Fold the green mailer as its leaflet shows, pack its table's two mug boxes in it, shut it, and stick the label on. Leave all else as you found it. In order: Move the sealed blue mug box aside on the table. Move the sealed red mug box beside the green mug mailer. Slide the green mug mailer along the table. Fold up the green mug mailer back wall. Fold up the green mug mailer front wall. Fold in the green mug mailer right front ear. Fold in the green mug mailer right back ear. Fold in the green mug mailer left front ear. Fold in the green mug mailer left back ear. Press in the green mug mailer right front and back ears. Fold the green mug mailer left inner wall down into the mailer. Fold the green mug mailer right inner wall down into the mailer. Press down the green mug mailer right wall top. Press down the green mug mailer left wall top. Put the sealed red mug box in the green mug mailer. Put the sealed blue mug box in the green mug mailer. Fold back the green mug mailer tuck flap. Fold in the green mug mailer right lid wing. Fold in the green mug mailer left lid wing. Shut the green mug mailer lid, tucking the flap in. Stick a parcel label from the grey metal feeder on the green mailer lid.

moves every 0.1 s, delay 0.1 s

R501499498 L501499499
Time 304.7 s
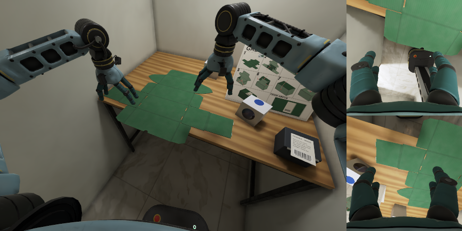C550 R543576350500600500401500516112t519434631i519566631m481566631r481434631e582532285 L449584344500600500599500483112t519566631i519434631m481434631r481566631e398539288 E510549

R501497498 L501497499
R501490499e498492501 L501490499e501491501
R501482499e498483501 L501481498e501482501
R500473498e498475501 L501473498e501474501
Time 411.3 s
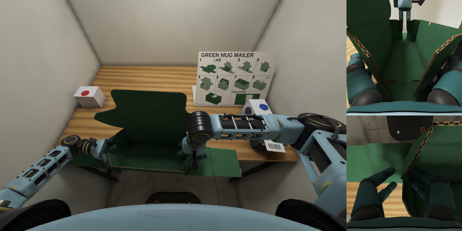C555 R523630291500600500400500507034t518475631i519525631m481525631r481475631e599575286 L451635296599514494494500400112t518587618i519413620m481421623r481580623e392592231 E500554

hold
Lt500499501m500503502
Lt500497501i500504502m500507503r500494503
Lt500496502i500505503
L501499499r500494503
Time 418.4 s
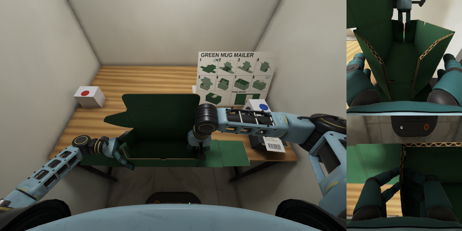C555 R528630299500600500400500501000t519486629i519503627m481504627r481488629e603572284 L463634299599514500500500400112t519582621i519419622m481419622r481581622e395595230 E500554

Rr500499500
R501500499
Li500501500
Lt500499501
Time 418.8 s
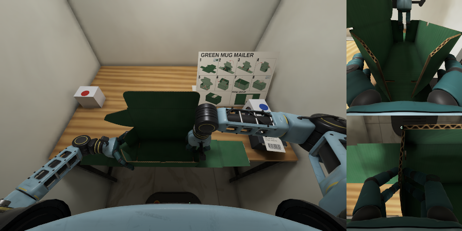C555 R529630299500600500400500501004t519484629i519505627m481505627r481486629e603572284 L463634299599514500500500400112t518583621i519417621m481419622r481581622e395595230 E500554

Lt500498501
Li500502501
Li500502501
Rr500501499
Rt500501501i500504504m500504504r500501501 Lt500498501i500503502m500502501r500498501
Lt500493504i500510506m500510505r500491505
Ri500503504m500502504r500496502 Lt500488506i500517509m500518508r500483508
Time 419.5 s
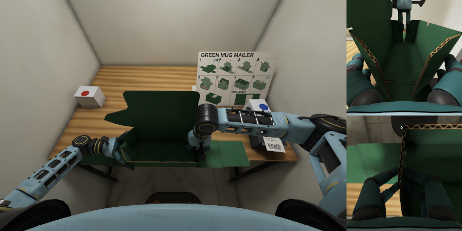C555 R529630299500600500400500501006t519484630i519506628m481507629r481486630e603572284 L463634299599514500500500400112t518582621i519418621m481420622r481580622e395595230 E500554

Rt500498501i500499502m500498502 Li500517508r500484507
Ri500497501m500496501 Li500511505m500512506r500489505
Rt500501500i500498499m500497499r500503499 Lt500499501i500503502m500505503r500494503
Rt500515494i500480489m500479488r500523490 Lt500502500i500499500m500502502r500497502
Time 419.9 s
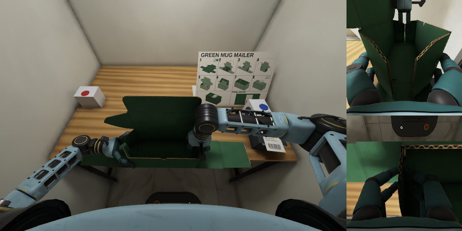C555 R529630299500600500400500501008t519483631i519507631m481507631r481483631e603572283 L463634299599514500500500400112t519574625i519427626m481427626r481574626e395595230 E500554

Rt500527486i500466474m500466473r500539476 Lt500503499i500498499m500499500r500499501
Rt500531480i500462465m500462464r500543466 Li500497498m500499499r500499500
Rt500528483i500465467m500464466r500541468 Lt500502499i500499499m500499499r500502499
Rt500527483r500540468 Li500499499m500499499
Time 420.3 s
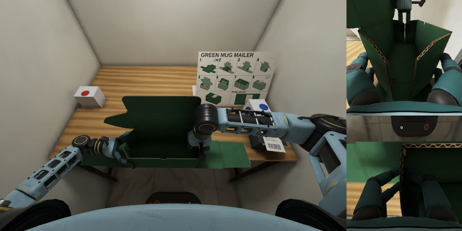C555 R529630299500600500400500501000t519489629i519501628m481501629r481489629e603572284 L463634299599514500500500400112t518577624i519424624m481425625r481575625e395595230 E500554

Lt500503498i500497498m500495497r500506497
Lr500505497
Lr500503498
Li500498499
hold
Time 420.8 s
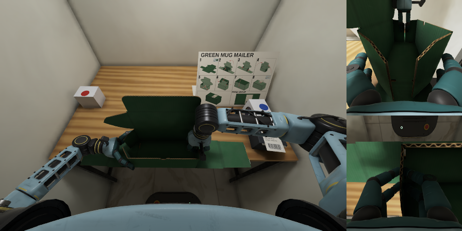C555 R529630299500600500400500501000t519489629i519501628m481501629r481489629e603572284 L463634299599514500500500400112t518580622i519420622m481420622r481580623e395595230 E500554

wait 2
R500501499 Lt500508495i500492495m500492495r500508495
R500503499
R500505499
R501505499 L499500499i500497498m500497498
R501506499 L488501500t500502499
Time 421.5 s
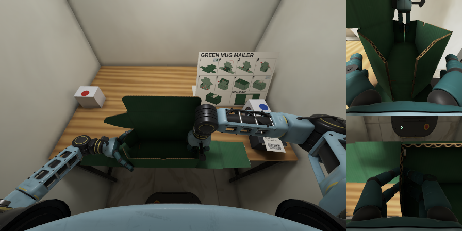C555 R528631299500600500400500501000t519489629i519501628m481501629r481489629e603572284 L463634299599514500500500400112t518586619i519414619m481414619r481587618e395595231 E500554

R501507499 L476501500
R501507500t499526484m500464466 L467502500
R501507501 L467502499
L477501500
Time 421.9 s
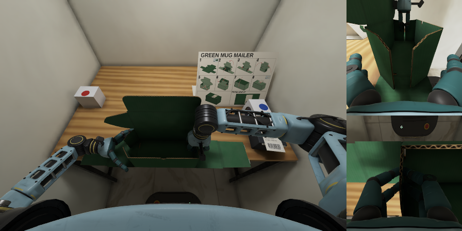C555 R529631300500600500400500501000t519489629i519501628m481501628r481489629e603573284 L455635299599514500500500400112t518588618i519413618m481414618r481587618e394593231 E500554

Rt500527483 L489500500
hold
hold
hold
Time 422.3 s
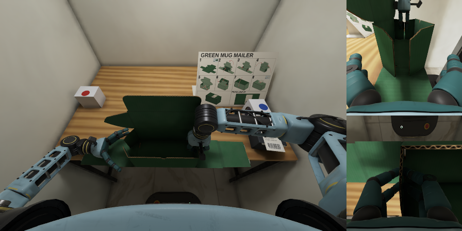C555 R529631300501600500400501501000t518489629i519501628m481501628r481489629e603573284 L450635299599514500500500400112t518588618i519413618m481414618r481587618e393593232 E500554

hold
hold
L501500501
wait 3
L503499502t500488508i500512508m500512508r500487508
L505499502500501500500i500513508m500513508
Lt500489506
L503499501t500492504i500509505m500509505r500489506
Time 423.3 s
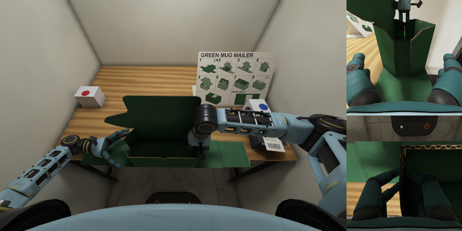C555 R529631300501600500400501501000t518489629i519501628m481501628r481489629e603573284 L451635300599514500500500400112t518580624i519420623m481420623r481580623e394593232 E500554

Lt500486506i500513506m500513506r500488506
Lt500489505r500489505
Lt500491503i500510503m500510503r500490503
Lt500488501i500512501m500512501r500488501
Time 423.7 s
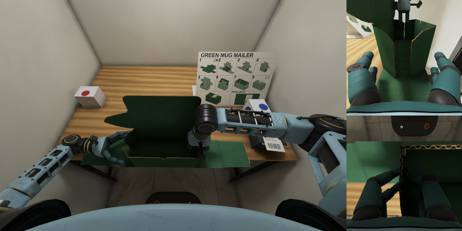C555 R529631300500600500400500501000t518489629i519501628m481501628r481489629e603573284 L451635300599514499499500400112t518565630i519434630m481434630r481566630e394593232 E500554

Lt500487501i500513501m500513501r500487501
Lt500487500i500513500m500512500r500488500
Lt500488500i500512500m500512500r500488500
Lt500489500i500512500m500511500r500489500
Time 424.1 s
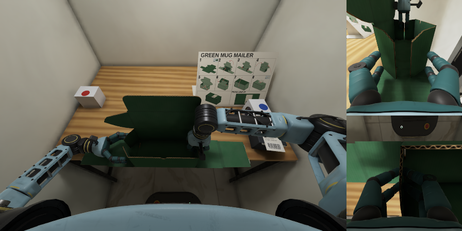C555 R529631300501600500400501501000t518489629i519501628m481501628r481489629e603573284 L451635300599514499499500400090t519552631i519446631m481446631r481554631e394593232 E500554

Lt500488500i500512500m500512500r500488500
Lt500489500i500512500m500512500r500488500
Lt500495500i500505500m500510500r500490500
Lt500496500i500499500m500505500r500495500
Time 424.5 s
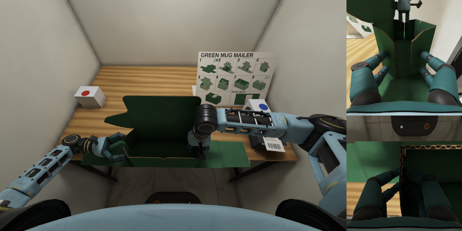C555 R529631300501600500400501501000t518489629i519501628m481501628r481489629e603573284 L451635300599514499499500400060t519537631i519461631m481461631r481539631e394593232 E500554

Li500504500m500503500r500497500
L503500500t500493499i500511499m500508499r500492499
L512500500t500493499m500508499r500492499
L524501500t500493499i500510499m500508499r500492499e503503500
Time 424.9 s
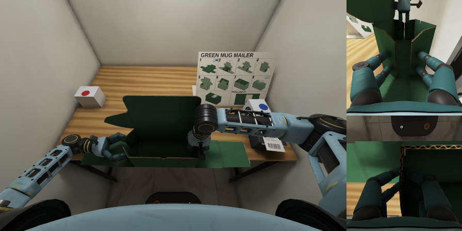C555 R529631300501600500400501501000t518489629i519501628m481501628r481489629e603573284 L451635300599514499499500400055t519534631i519463631m481466631r481534631e394593232 E500554

L532501500t500493499i500509499m500507499r500493499
L536501500t500498500i500507499
L537501500t500499500i500506499m500505499r500495499
L538501500t500502500i500501500m500501500r500499500
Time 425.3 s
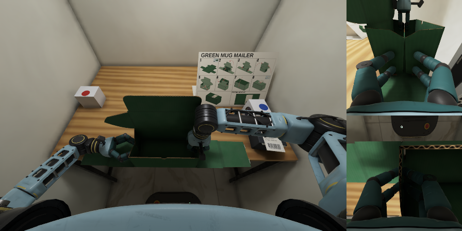C555 R529631300501600500400501501000t518489629i519501628m481501628r481489629e603573284 L460635300599513499499500400036t519526630i519474630m481474630r481526630e396595232 E500554

L538501500t500504501i500496501m500497501r500503501
L537501500t500505501i500494502m500495501r500505501
L537501499t500505501i500493502m500495501r500505501
L535501500i500494501m500495500r500505500
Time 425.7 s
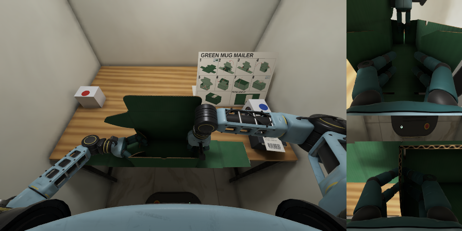C555 R529631300501600500400501501000t518489629i519501628m481501628r481489629e603573284 L474636300599514499499500400038t519529631i519474630m481473631r481527631e400600233 E500554

L527500500t500503500i500495500
L515500500i500496500m500497500r500503500
R501507500500499501500
Li500495500
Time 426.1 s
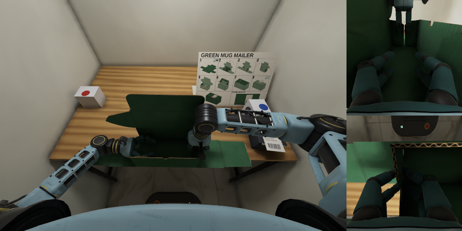C555 R529631300501600500400501501000t518489629i519501628m481501628r481489629e604572284 L481636300599513499499500400040t519529631i519473631m481470631r481531631e402601233 E500554

Lm500497500r500501500
Li500494500
hold
hold
Lr500502500
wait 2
L502500500t500507500i500492500m500495500r500504500
R501506500 L501500500t500513501i500486501m500489501r500510501
R501505500 L500500500t500518500i500480500m500483500r500515500
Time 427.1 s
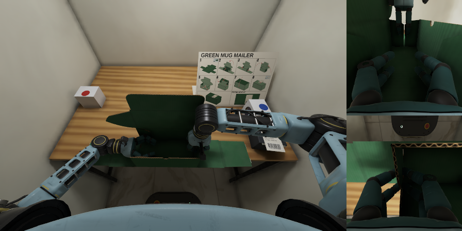C555 R529631300500600500400500500000t518489629i519501628m481501628r481489629e604572284 L481636300599513499499500400041t519529631i519473631m481470631r481532631e402601233 E500554

R500504500 L499500500t500518500i500480500m500483500r500516500
R500503500 L498500500t500518498i500479498m500482499r500515499
R500502499 Lt500518497i500478496m500481497r500516498
L497499499t500518496i500477495m500480496r500516497
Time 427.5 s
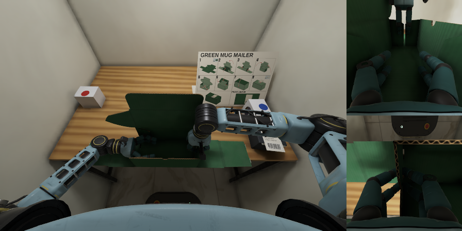C555 R528630300500600500400500500000t519489629i519501628m481501628r481489629e603572284 L481636300599514499499500400061t519540633i519463633m481461633r481541633e401601233 E500554

L497499499t500518496i500477495m500480496r500515497
R500503499 Lt500518495i500476494m500480495r500515496
Lt500517495i500476493m500480494r500515496
Lt500515495i500478493
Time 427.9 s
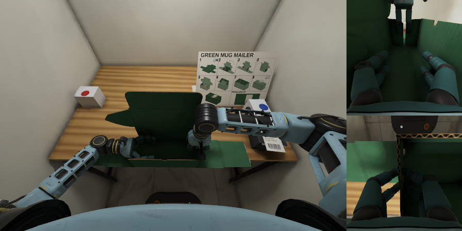C555 R528630300500600500400500500000t520489629i519501628m481501628r481489629e603572284 L480636299599515499499500400072t519546632i519457633m481457633r481545633e401601233 E500554

Lt500501499i500498498m500498498r500500499
Lt500493500i500511499m500508499r500489499
Lt500489499i500518498m500515498r500483498
R501503499 Lt500477496i500533492m500532492r500466492
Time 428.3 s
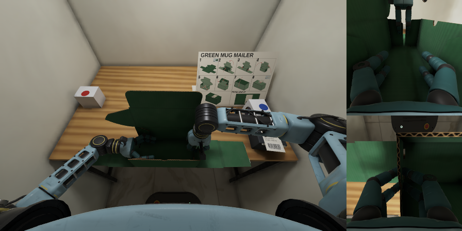C555 R528630300500600500400500500000t519489629i519501628m481501628r481489629e603572284 L480636299599514499499500400063t519541632i519462632m481462632r481540632e401601233 E500554

R501502499 Lt500463488i500548478m500548478r500450478
R501501499 Lt500466488i500541479m500543478r500457478
Lt500486495i500516492m500517492r500483492
L488499499t500504503i500492506m500499502r500501502
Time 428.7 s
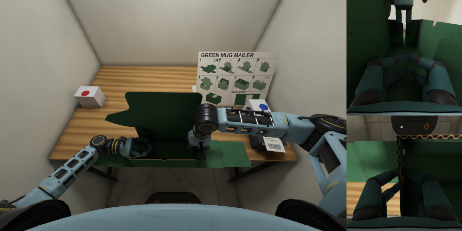C555 R529630300500600500400500500000t519489629i519501628m481501628r481489629e603572284 L480636299599514499499500400000t519511624i519501619m481495623r481505623e401601233 E500554

L470499499t500510505i500483509m500490505r500510505e488489499
L455498500t500513505i500480509m500486506r500514506
L448498501t500512503i500481506m500484505r500516505
L447498500500500500500t500510502i500486504m500486504r500514504
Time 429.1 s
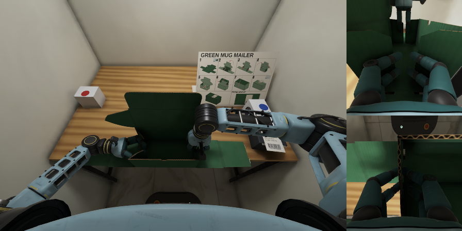C555 R529630300500600500400500500000t519489629i519501628m481501628r481489629e603572284 L467635299599514499499500400023t519522630i519483629m481483628r481517629e397597232 E500554

L448498500t500507501i500490502m500490502r500510502
L460498500i500492502m500492502r500508502
Lt500506501i500491501m500491501r500509501
hold
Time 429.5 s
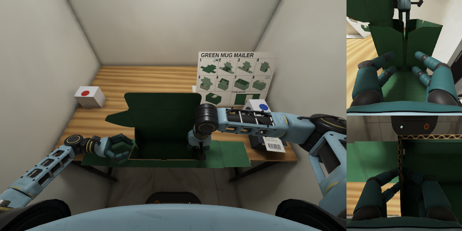C555 R529630300500600500400500500000t519489629i519501628m481501628r481489629e603572284 L453635300599514499499500400040t519529631i519473631m481473631r481527631e394593231 E500554

Lt500503500i500495500
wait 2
L500499499
hold
Le510512495
